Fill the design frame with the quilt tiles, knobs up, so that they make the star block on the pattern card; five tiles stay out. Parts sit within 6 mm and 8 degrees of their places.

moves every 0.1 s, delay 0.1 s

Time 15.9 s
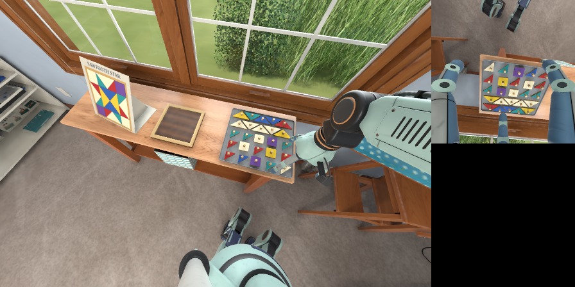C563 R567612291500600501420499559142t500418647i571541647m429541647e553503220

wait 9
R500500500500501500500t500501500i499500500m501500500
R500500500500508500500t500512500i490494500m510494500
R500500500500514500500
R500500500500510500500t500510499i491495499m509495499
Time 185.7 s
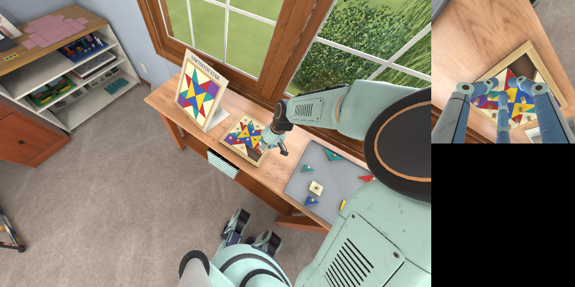C563 R564650322500600500404500527020t500482646i516509646m485509646e560525261

R555500477500504500500
R557500475499504500500
R557500475499504500500
R555501476500504499500
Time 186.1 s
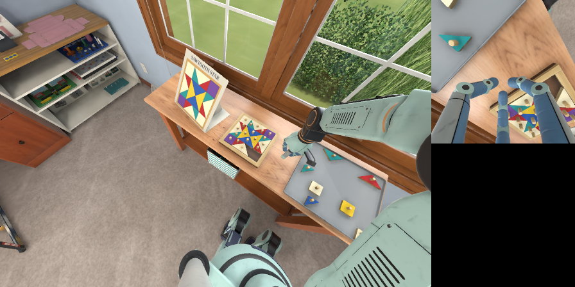C563 R589650312499600500406499533020t500482646i516509646m485509646e570524256

R548504479500503499500
R539508483500502499500
R527512489500502499500
R515514493
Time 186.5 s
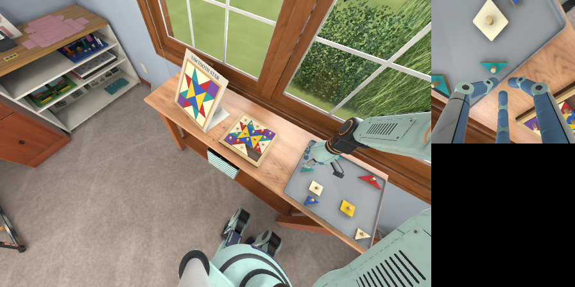C563 R608652304500600500407499537020t500482646i516509646m485509646e578527254

R506511497
R502508499
hold
R500502500
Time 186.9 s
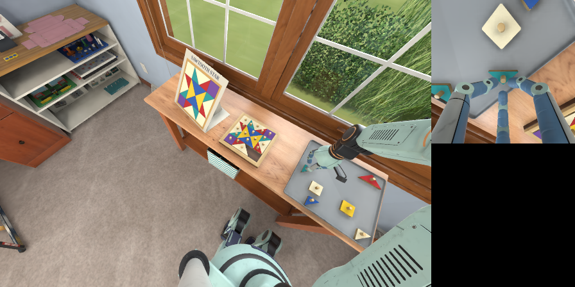C563 R611657303500600500407500537020t500482646i516509646m485509646e580529255

hold
hold
hold
R500504500
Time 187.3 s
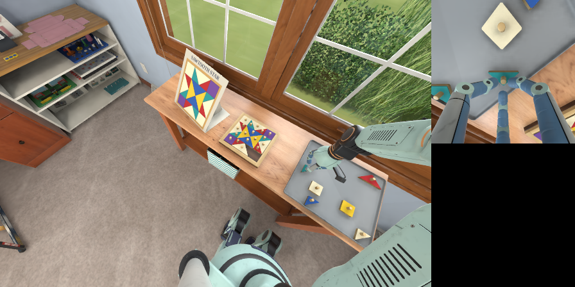C563 R611657303500600500407500537020t500482646i516509646m485509646e580529256

R500509499
R500510499t500503498i496498498m504498498
R500509500t500505500i496498500m503498500
R500506500t500504501
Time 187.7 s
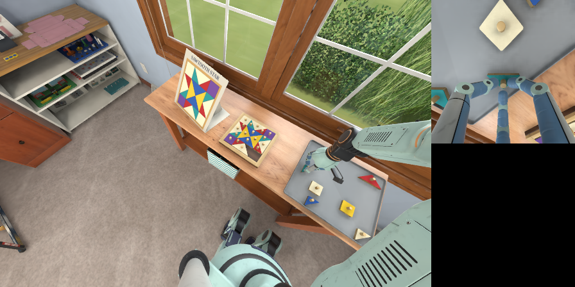C563 R611661302500600500407500538015t500484646i513508646m487507645e581531257

R500503500t500503501i498499501m502499501
Rt500504500i497498500m503499500
Rt500505500i496498500m504498500
Rt500501500i498499500
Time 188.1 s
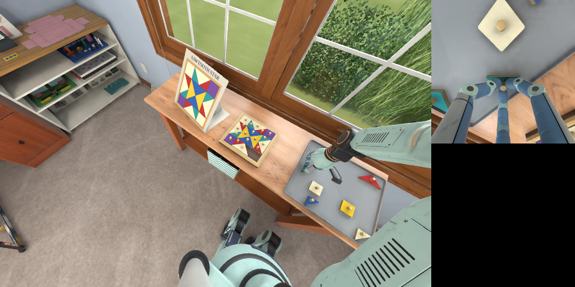C563 R611662302500600500407500538010t500488647i511507647m489507647e581531258

Rt500502498i496498498m503498498
R500499500t500506496i492495495m507496495
R500491500t500508496i490494494m509495495
R499481500
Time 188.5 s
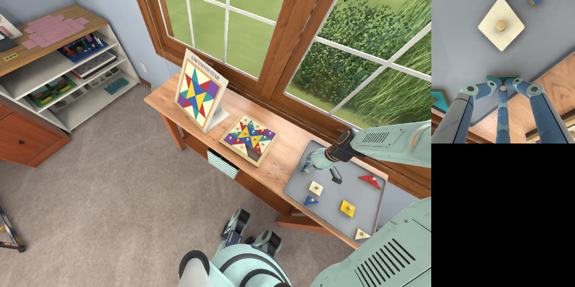C563 R611660302500600500407500538008t500489646i510506646m490506646e581530257

R497475501500502500500i492495495
R494474502500505500500
R483479506500512500500
R469487511499520500500
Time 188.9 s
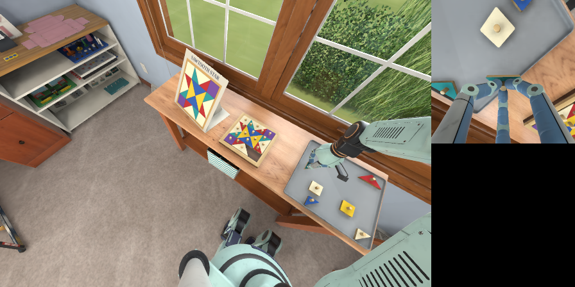C563 R607650304501600500411500546008t500489646i510506646m490506646e576524253

R457494516500528500500
R450498518500533500500
R446500518500536501500
R445500519500537501500
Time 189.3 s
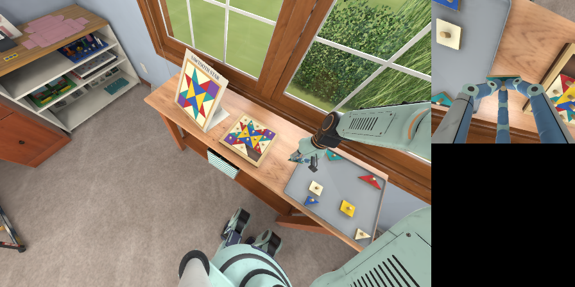C563 R586648311500600500443501582008t500489646i510506646m490506646e567522255

R446500519501537500500
R446500519501537500500
R447500518501536501500
R448502518500535501500
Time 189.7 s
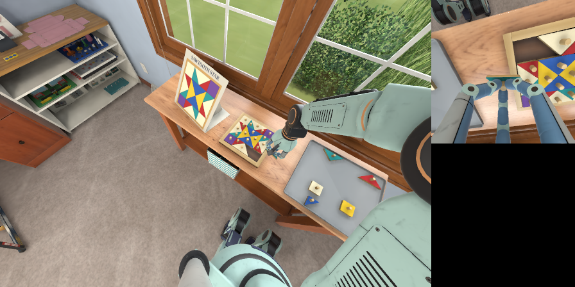C563 R562648318501600500494500600008t500489646i510506646m490506646e558523259

R453505516500532501500
R461509513501527500500
R474513509501518500500
R485514505500510501500
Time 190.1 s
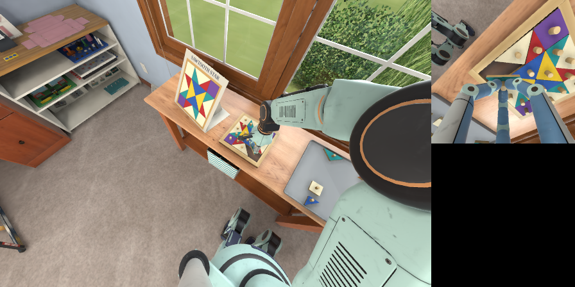C563 R545652324501600500533500594008t500489646i510506646m490506646e551526265

R494511502
R499508500
hold
R500502500501500500500
